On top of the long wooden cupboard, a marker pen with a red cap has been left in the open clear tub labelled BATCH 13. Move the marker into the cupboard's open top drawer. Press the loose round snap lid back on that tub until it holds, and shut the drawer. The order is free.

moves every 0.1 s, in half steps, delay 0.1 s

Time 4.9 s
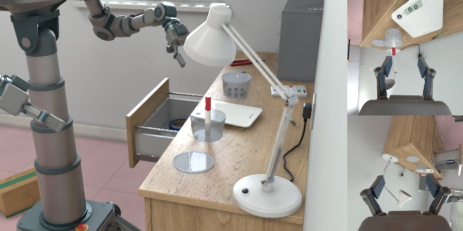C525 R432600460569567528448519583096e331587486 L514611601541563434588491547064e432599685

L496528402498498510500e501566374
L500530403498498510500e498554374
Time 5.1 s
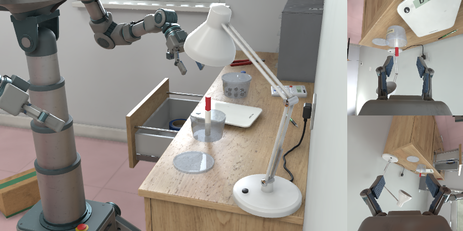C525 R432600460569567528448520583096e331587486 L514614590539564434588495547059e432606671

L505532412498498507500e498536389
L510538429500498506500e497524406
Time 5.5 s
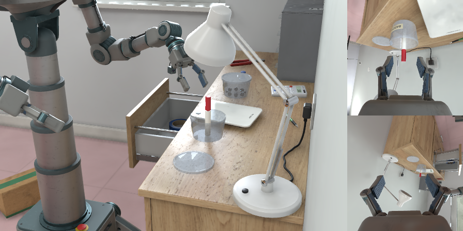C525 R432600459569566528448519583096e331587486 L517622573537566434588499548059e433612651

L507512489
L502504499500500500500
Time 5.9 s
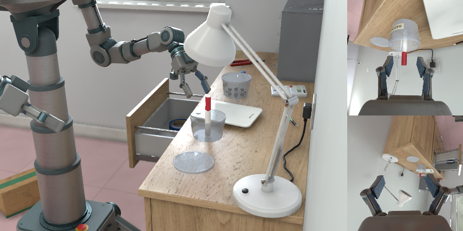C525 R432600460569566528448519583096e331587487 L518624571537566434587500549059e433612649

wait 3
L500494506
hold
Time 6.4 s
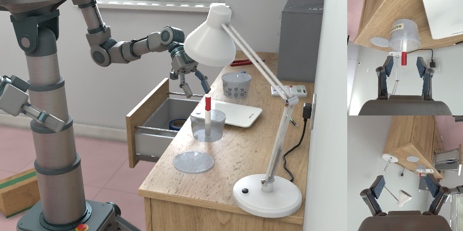C525 R432600460569566528448519583096e331587487 L518624571537566434587500549059e433612649

L498496504
hold
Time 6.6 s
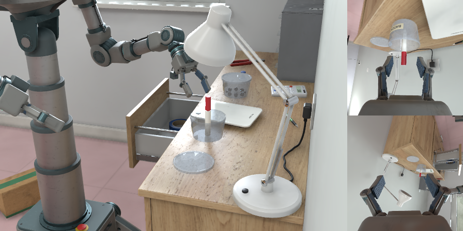C525 R432600460569566528448519583096e331587487 L518624571537566434587500549059e433612649

hold
L510516481500500500495
L519536460500500500490
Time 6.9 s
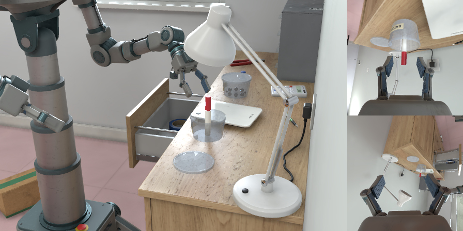C525 R432600460569566528448519583096e331587486 L518624571537566434587500549059e434612648

L524544451
L524542454
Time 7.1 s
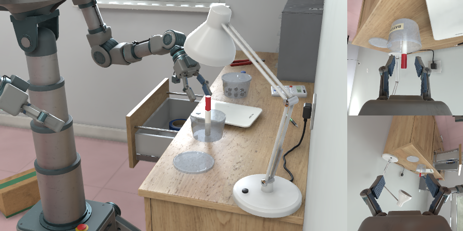C525 R432600460569566528448519583096e331587486 L521629566537566434587500548049e436612643

L518534462
L512524474
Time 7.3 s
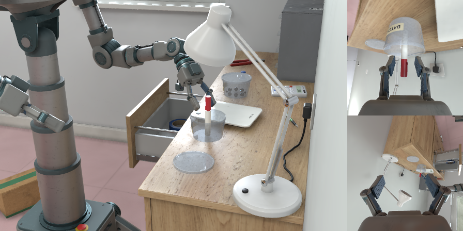C525 R432600459569567528448519583096e331587486 L523634560536566434588500548049e437611639

L505510488
L502500499500500500497
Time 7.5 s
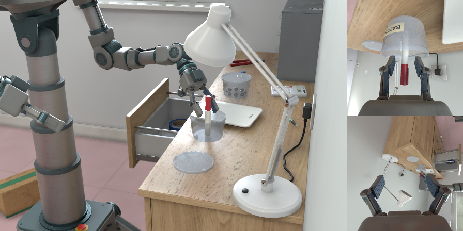C525 R432600459569566528448519583096e331587486 L525637558537566434588500548049e438611638

hold
L500498503500500500463
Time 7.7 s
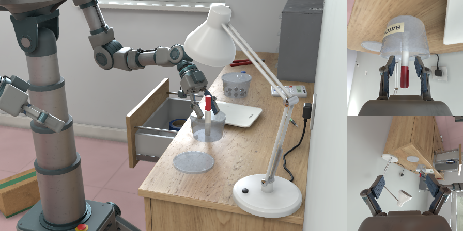C525 R432600460569566528448519583096e331587487 L525637557536566434588500548047e438611638

hold
L498496501
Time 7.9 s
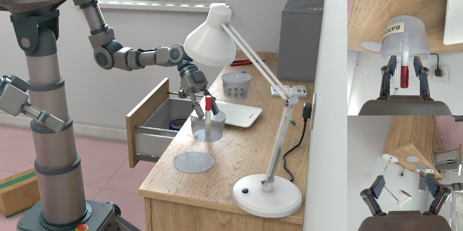C525 R432600460569566528448519583096e331587487 L525637558536566434588500548030e438611638

hold
hold
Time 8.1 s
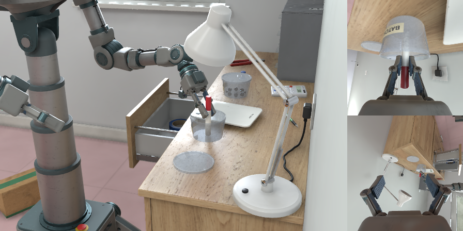C525 R432600460569566528448519583096e331587487 L525637557537566434588500548017e438611638

hold
L500484503499500498493
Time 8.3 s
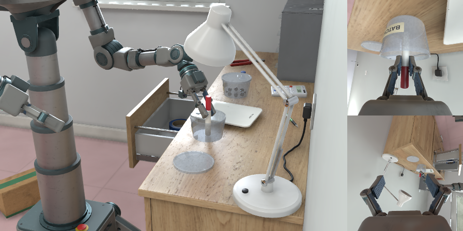C525 R432600460569566528448519583096e331587487 L525637557536566434588500548017e438611638

L500462503
L498442504e514496501
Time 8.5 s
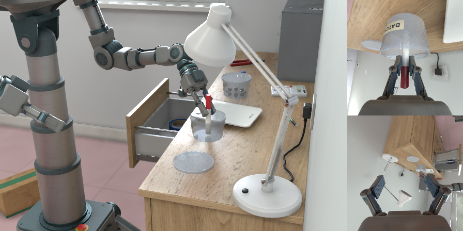C525 R432600460569566528448519583096e331587487 L525633558537565434587499548017e438611638

L498430504e518494500
L498426507498500501504e519494497
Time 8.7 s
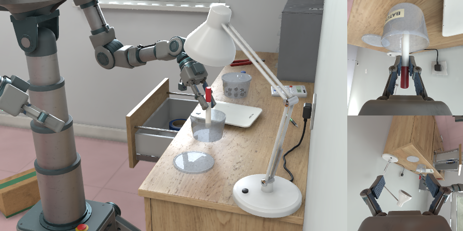C525 R432600460569566528448519583096e331587487 L525626558537565434587499548017e440611638

L497430513e510498481
L499442514e502500475
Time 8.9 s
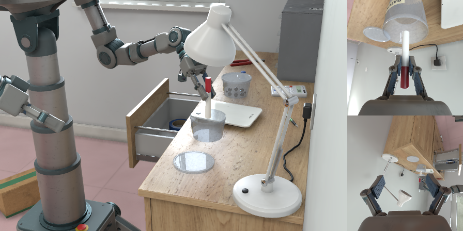C525 R432600460569566528448519583096e331587487 L524618559537565434587500549017e441610637

L499460511e504498483
L499476508
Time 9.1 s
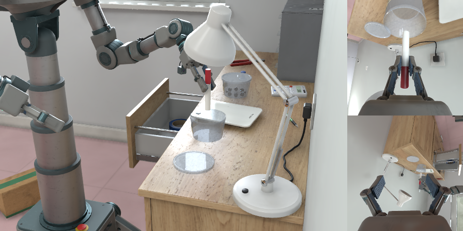C525 R432600460569566528448519583096e331587486 L524614560537565434587500548017e441610635

L500490506
hold
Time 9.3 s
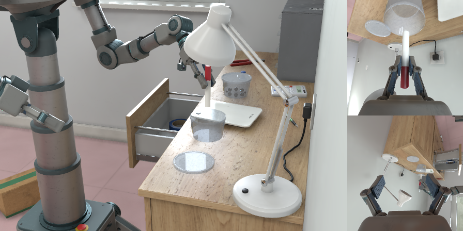C525 R432600460569566528448519583096e331587486 L524613560537565434587500548017e442610635

hold
hold
L493498532510504494500
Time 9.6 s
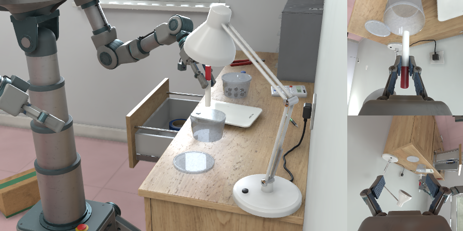C525 R432600460569566528448519583096e331587486 L524613560537565434588500548017e442610635

L486500561522510489500
L482500575527514488500
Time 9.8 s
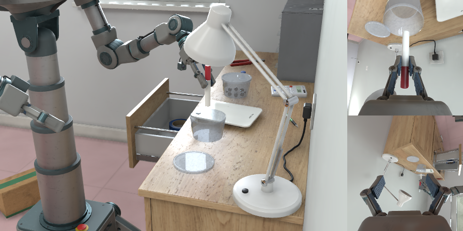C525 R432600459569566528448519583096e331587486 L524613565538568437588494546017e442610640

L483500579528516487500
L484502581528516487500
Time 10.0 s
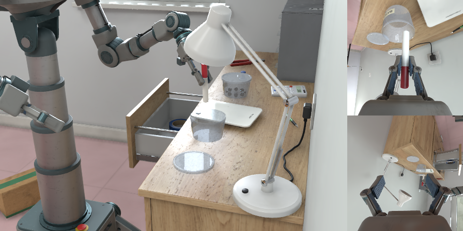C525 R432600460569566528448519583096e331587487 L522613573538572442590485541017e442610647

L484502581530516486500e501488572
L484502581530516486500e501484572
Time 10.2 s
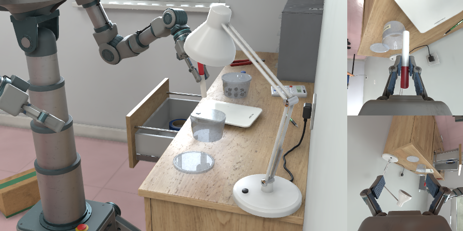C525 R432600460569566528448519583096e331587487 L520614582539576448591476533017e442609655

L484504581529516488500e497482571
L486506580529514488500e496480566
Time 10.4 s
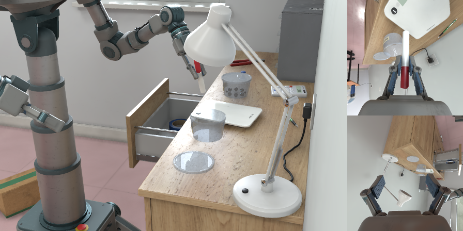C525 R432600460569566528448519583096e331587487 L518614591540580455591468524017e441607663

L486508580531514490500
L489512580530514493500
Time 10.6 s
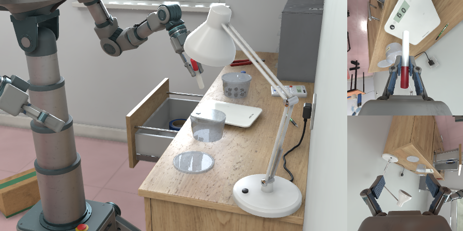C525 R432600460569566528448519583096e331587487 L517615599542583462591461515017e440604670

L490514579530514493500
L489516577532514494500
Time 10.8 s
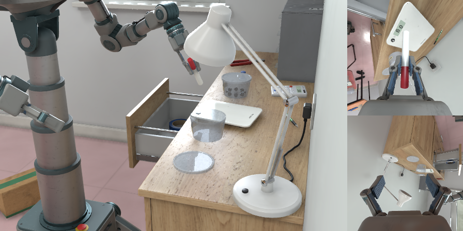C525 R432600460569566528448519583096e331587486 L516617608542585469590458506017e439601677

L491518576533512496500
L492520577533512496500e495468554
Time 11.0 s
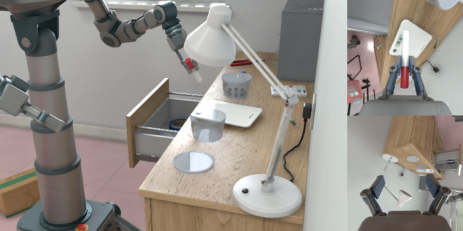C525 R432600460569566528448519583096e331587486 L515619616543588478589455496017e438598683

L493522576531512497500e497466552
L495524575533512499500e496466545
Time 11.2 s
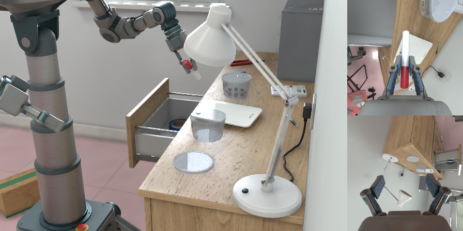C525 R432600460569566528448519583096e331588486 L514622624544589487588455486017e437595689

L494528573534512500500e495468538
L494532570533510501500e497472534
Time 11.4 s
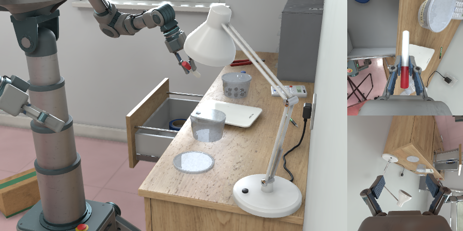C525 R432600460569566528448519583096e331587486 L514625633544590496587457476017e437591693

L494536568533510501500
L496540564534512503500
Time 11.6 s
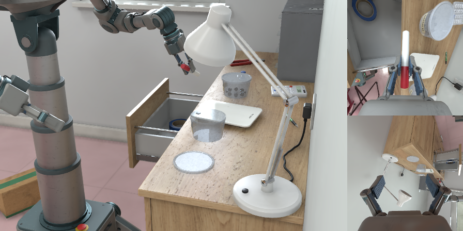C525 R432600460569566528448519583096e331588486 L513629640543590506586461468017e436588697

L495546556534512503500
L496552548532512504500
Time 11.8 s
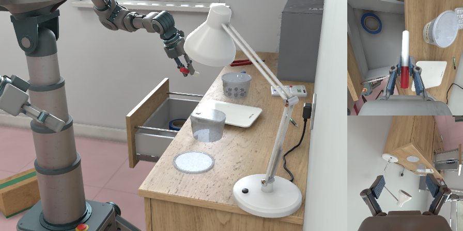C525 R432600460569566528448519583096e331588486 L513634647543589516585467459017e436587698

L495560541531512506500
L496574529528510508500
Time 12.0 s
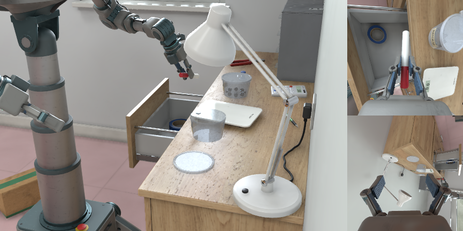C525 R432600460569566528448519583096e331588486 L513641652542587525583474451017e436587698

L496586517526510509500e511526467
L496594508527512511500e515532456
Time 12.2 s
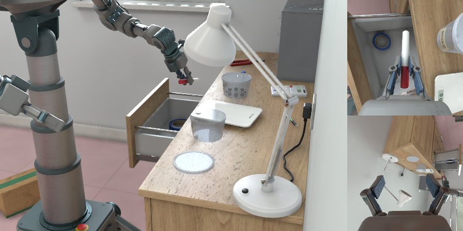C525 R432600460569567528448520583096e331587486 L513650655540586532582482446017e438590694

L497598503525510511500e513538447
L496602501518508509500e509538445
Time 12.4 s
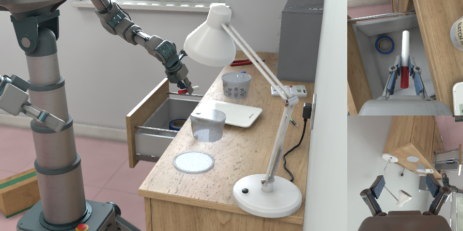C525 R432600460569567528448520583096e331587486 L513661655538584540580492441017e439594688

L496602501511506507500e506534445
L497602500e503532445
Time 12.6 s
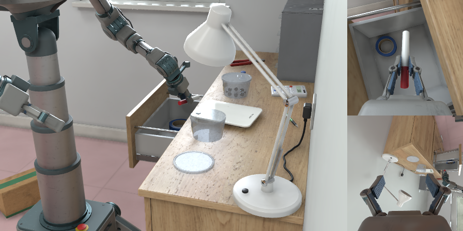C525 R432600460569567528448519583096e331587486 L513673656536582544579499438017e440598682

L497602500e505530444
L497596500e508528444
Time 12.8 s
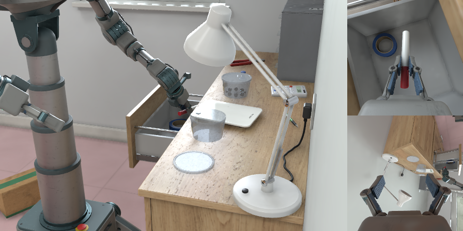C525 R432600460569567528448519583096e331587486 L513684656536582545578500438017e441602676

L497584497e511522444
L496564498
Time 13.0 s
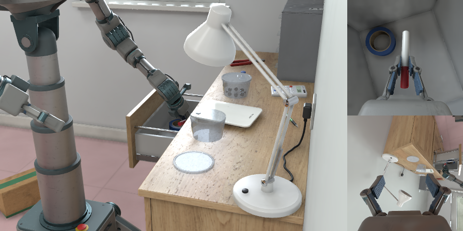C525 R432600460569567528448519583096e331587486 L513695656536582545578500438017e442604669

L497548500
L497536500500500500500
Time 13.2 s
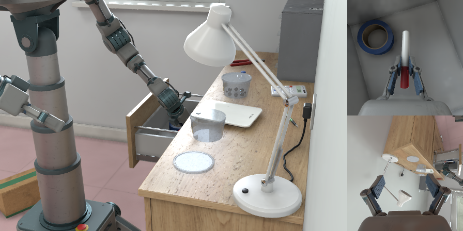C525 R432600460569567528448519583096e331587486 L512702655536582545578500438017e443605665

L499526498
L497514500
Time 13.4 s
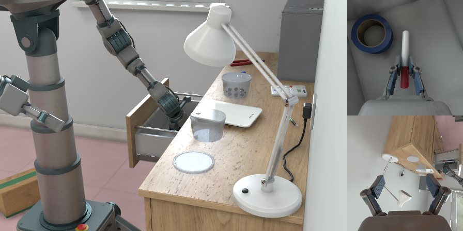C525 R432600460569567528448519583096e331587486 L512706655536582545578500438017e444606661

hold
hold
